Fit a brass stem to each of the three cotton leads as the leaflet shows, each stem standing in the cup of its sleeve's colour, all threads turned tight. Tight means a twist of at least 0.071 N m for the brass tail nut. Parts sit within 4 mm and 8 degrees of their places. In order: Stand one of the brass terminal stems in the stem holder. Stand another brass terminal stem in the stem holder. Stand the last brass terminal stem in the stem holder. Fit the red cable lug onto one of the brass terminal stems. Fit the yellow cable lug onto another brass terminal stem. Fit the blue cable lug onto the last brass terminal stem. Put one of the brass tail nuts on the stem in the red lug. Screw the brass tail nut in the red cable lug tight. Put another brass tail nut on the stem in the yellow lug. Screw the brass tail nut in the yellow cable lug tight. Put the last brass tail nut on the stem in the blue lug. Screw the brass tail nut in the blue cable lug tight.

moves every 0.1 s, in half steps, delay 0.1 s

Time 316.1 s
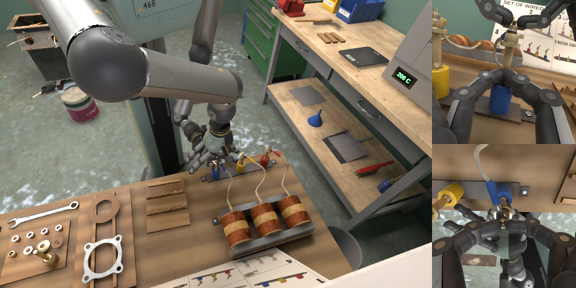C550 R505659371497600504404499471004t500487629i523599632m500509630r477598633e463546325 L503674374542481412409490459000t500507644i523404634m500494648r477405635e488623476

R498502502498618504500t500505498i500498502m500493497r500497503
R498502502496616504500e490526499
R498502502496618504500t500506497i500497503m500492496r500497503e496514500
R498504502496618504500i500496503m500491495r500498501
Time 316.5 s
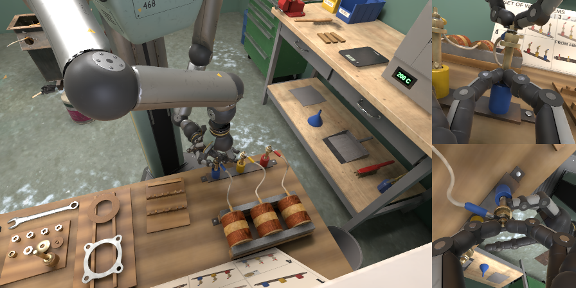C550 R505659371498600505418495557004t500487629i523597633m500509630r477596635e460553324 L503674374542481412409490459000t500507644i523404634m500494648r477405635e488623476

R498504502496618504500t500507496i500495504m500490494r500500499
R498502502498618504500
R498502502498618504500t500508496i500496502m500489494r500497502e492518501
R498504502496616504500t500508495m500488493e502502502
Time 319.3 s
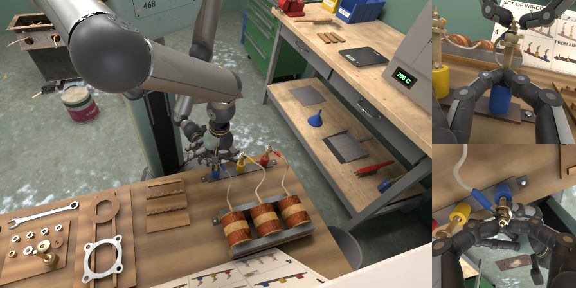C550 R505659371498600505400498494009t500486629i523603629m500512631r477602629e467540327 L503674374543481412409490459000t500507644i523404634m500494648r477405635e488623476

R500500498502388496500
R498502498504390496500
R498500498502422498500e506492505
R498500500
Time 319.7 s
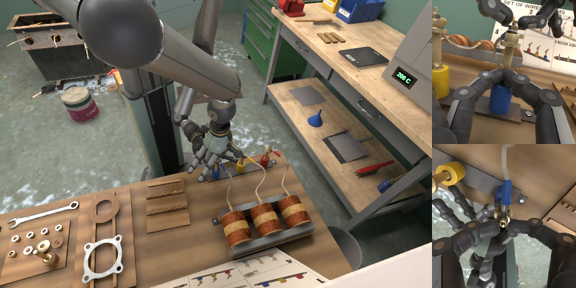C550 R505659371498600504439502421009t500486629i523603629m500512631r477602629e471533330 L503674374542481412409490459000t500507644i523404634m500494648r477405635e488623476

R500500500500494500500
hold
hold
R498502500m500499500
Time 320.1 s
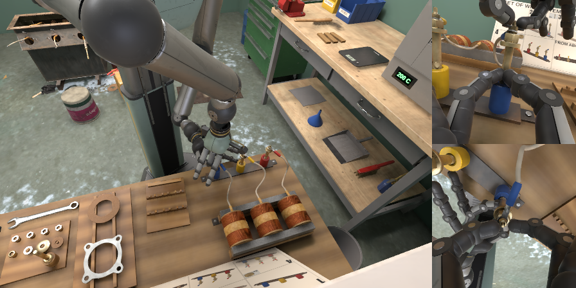C550 R505659371497600504452502412009t500486629i523603629m500512631r477602629e471533330 L503674374542481412409490459000t500507644i523404634m500494648r477405635e488623476

R496502500502500498500t500504500m500496500e489510491
Rt500505500m500495500e487510489
R498500500500506500500t500502500m500495500
R498502500498530502500t500502498m500496497e481534486
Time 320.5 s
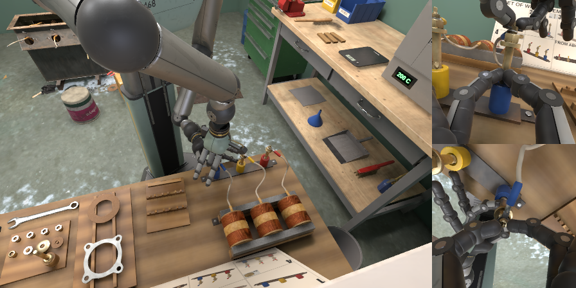C550 R505660371498600505452504412005t500488630i523603629m500510631r477602629e469535329 L503674374542481412409490459000t500507644i523404634m500494648r477405635e488623476

R496502500498558502500t500503497i500498502m500495496r500498501e468552477
R496502500498586502500i500497502r500498502 Le502500494
R498502502498608504500i500497503m500496498r500498502
R498502502498616504500m500495498r500496504
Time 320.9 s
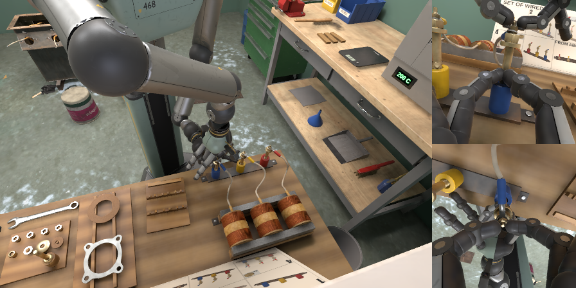C550 R505660371498600504416501446005t500487629i523600631m500510630r477601631e465542326 L503674374542481412409490459000t500507644i523404634m500494648r477405635e488623476

R498502502498618504500t500504498i500496503r500497502
R498502502498616504500i500497503m500493497r500498502
R498502502496614504500t500505497i500497502r500499501
R498502502496618504500t500506497i500497502m500492496r500496503e492520499
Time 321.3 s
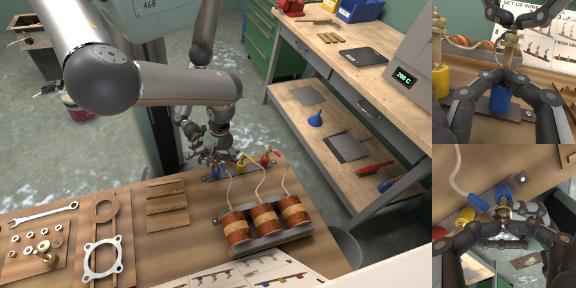C550 R505660371498600505405497531004t500487629i523597634m500509630r477598633e461550324 L503674374542481412409490459000t500507644i523404634m500494648r477405635e488623476

R498502502498616504500m500491496r500497502
R498502502498614504500t500507496i500496503m500491495r500499501e488526499
R498502502498616504500i500496503m500490495r500498501
R498502502498618504500t500508495i500496503m500489494r500497502
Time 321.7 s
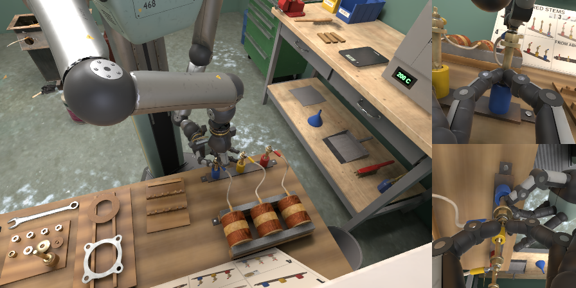C550 R506660371498600505464495593004t500487629i523594636m500509630r477596635e458555324 L503674374542481411409490459000t500507644i523404634m500494648r477405635e488623476

R498502502498618504500i500496502m500489493r500498502e494518502
R498502502498618504500t500509495m500488493r500496502e502500502
R498502502498608504500t500509494i500497501m500487492
R498502502498568502500
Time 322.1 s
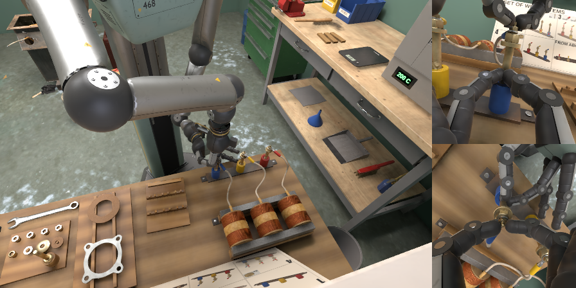C550 R506660371499600504549497587004t500487629i523589639m500509630r477591638e457559324 L503674374542481411409490459000t500507644i523404634m500494648r477405635e488623476

Rt500510493i500498502m500486491r500496502
hold
Rt500511493i500498502m500484490r500496503
Rt500509495i500498501m500488493r500498501
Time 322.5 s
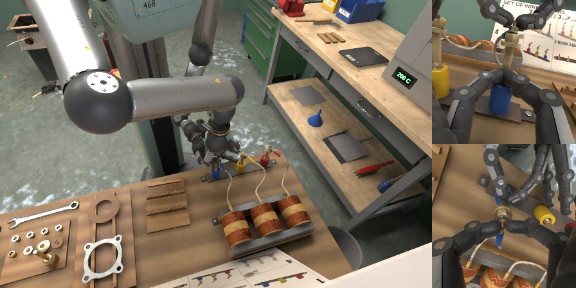C550 R506660371499600504565498576004t500487629i523587641m500509630r477587640e456560324 L503674374542481412409490459000t500507644i523404634m500494648r477405635e488623476

Rt500503499i500500499m500495498r500501500
R498500504t500499500i500502499m500500501r500502498
R498498504m500501500
R498498504502494500500t500499500r500501499
R498498502502470500500t500498500m500502500
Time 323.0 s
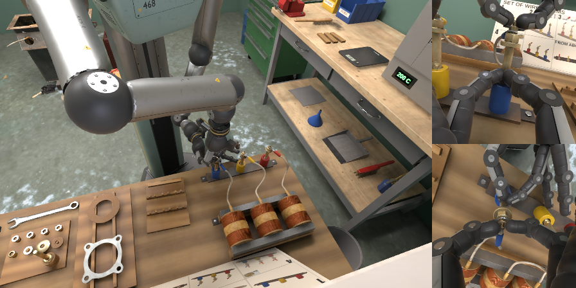C550 R506659371499600504565498576005t500486629i523588640m500509630r477587640e456560324 L503674374542481412409490459000t500507644i523404634m500494648r477405635e488623476

R498498500502442498500i500499500e510480499
R500498500502414496500
R500498498502394496500
R498500498502386496500t500501500i500506496m500501500r500505497
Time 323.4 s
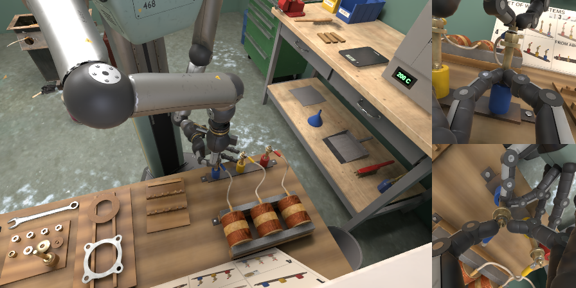C550 R505659372498600505519496598008t500485629i523587640m500511630r477588639e457557324 L503674374542481412409490459000t500507644i523404634m500494648r477405635e488623476

R498500500502384496500i500508495r500507495e516468503
R498498500502384496500i500510493m500501500r500509494
R498498498502384496500i500509493m500501500r500508495
R496500498502384496500i500507494r500506496
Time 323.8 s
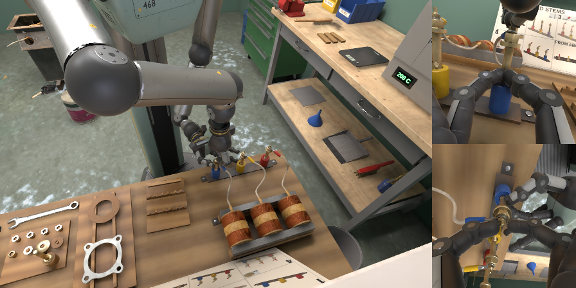C550 R505659372498600504437496577008t500486629i523595635m500512630r477595635e461550324 L503674374542481412409490459000t500507644i523404634m500494648r477405635e488623476

R498500498504384496500i500505496r500505496e517468507
R498498498504382496500
R500498498502386496500r500504496
R500500498502386496500i500501499r500504496e521468512
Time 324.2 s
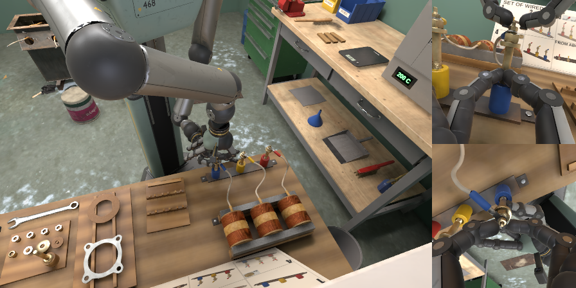C550 R505659371498600505400498499009t500486629i523602630m500512630r477599632e464544325 L503674374542481412409490459000t500507644i523404634m500494648r477405635e488622475

R500500498502384496500r500503498
R500500498502382496500
R498500500502394496500r500504496e519466514
R498500500502434498500r500502498
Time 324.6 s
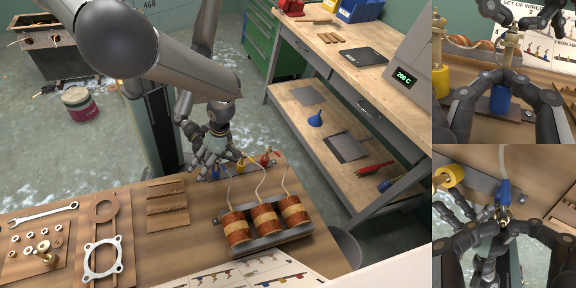C550 R505660371498600504436502423009t500486629i523602629m500512630r477601631e468537328 L503674374542481412409490459000t500507644i523404634m500494648r477405635e488623476

R498500500502476500500
hold
hold
R500500500t500502500m500498500e496508496
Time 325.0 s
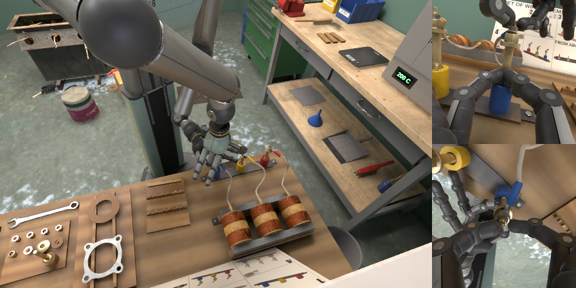C550 R505660371498600505453503412009t500486629i523602629m500512630r477603629e470534330 L503674374542481412409490459000t500507644i523404634m500494648r477405635e488623476

R500502500t500505500m500495500e496512496
R498502498498500500500e498508498
R498500498498506500500t500500499m500499500e496510496
R498500500498530500500t500503498i500498502m500495497r500498502e479534484
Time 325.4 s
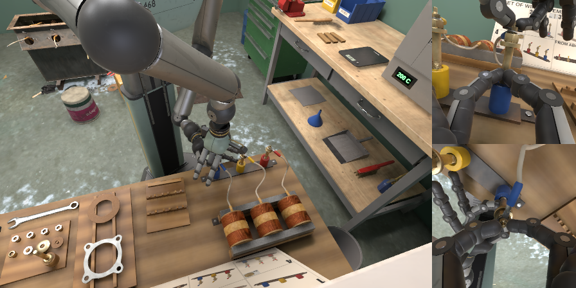C550 R505660371498600504452503412005t500488630i523602629m500510631r477603629e470535329 L503674374542481412409490459000t500507644i523404634m500494648r477405635e488623476

R498502500498558502500i500497503r500496503e468554479
R496502500500586502500i500496504m500494497r500495504
R498502500498608502500t500503498i500495504
R498502502496616504500i500497502r500497502
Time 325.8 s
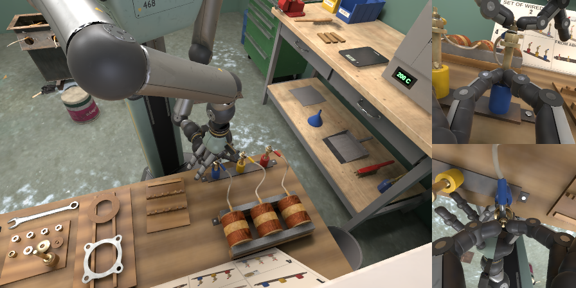C550 R505660371499600505415501447004t500488629i523600632m500510630r477599632e464544325 L503674374542481411409490459000t500507644i523404634m500494648r477405635e488623476

R498502502498616504500t500504498i500499501r500498502e488532497
R498502502498616504500i500498501r500498502
R498502502498616504500
R498502502498618504500t500505497i500498502m500493496r500497502e492520499
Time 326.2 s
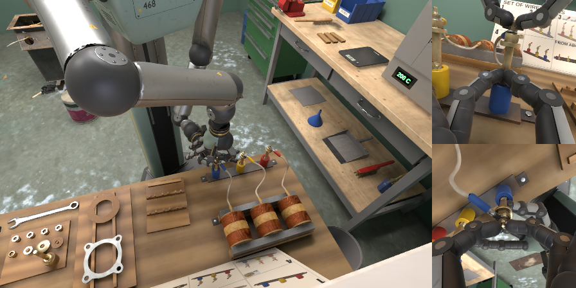C550 R505660371498600504405497531004t500488629i523597634m500510630r477597634e461551324 L503674374542481412409490459000t500507644i523404634m500494648r477405635e488623476

R498502502496618504500i500498502m500492496
R498502502496616504500t500506497i500497502m500491495r500497502 L503498490
R498502502498616504500i500499500r500498502e488528501
R498502502498618504500t500507496m500490494r500497502
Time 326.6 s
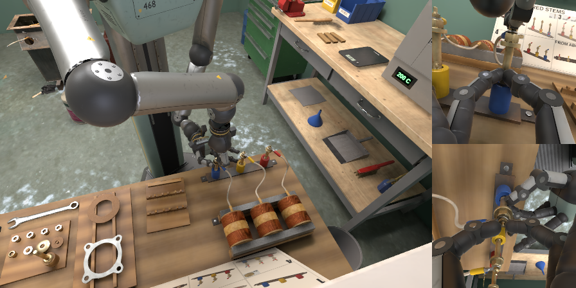C550 R506660371498600504464496593004t500487629i523593638m500509630r477594636e458556324 L503674374542481412409490459000t500507644i523404634m500494648r477405635e488623476

R498502502498616502500e500504502
R498502502498616502500t500508495m500489493r500499500
R498502502498608504500t500509495i500504497m500488493r500498501e500506502
R498502502498570504500
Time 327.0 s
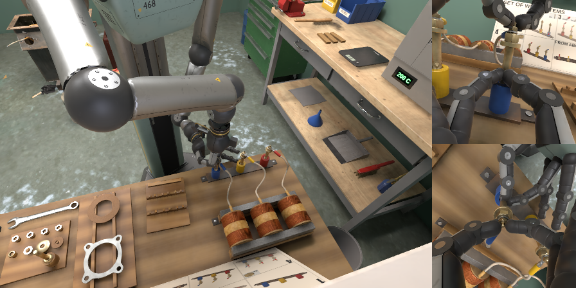C550 R506660371499600504548497588004t500488629i523591639m500509630r477591638e457559324 L503674374542481412409490459000t500507644i523404634m500494648r477405635e488623476

Rt500510495m500486492r500497502
R498502502500504500500
Rt500511494i500502498m500485491r500497502
Rt500508495i500501499m500488493r500498501
